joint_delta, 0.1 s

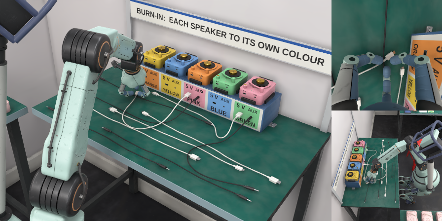R joints -21 9 98 1 35 47, 550 216 17, 36 23 -90, 84 -50 21, 19, tips 0 -17 132, 15 8 132, -15 9 132. Torso joints 11. Base. Camera -481 -704 828, 67 50 -54, 60 -80 1

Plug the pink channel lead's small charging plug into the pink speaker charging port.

R500515498504482501501t500500500i500500500m500500500 B500500500
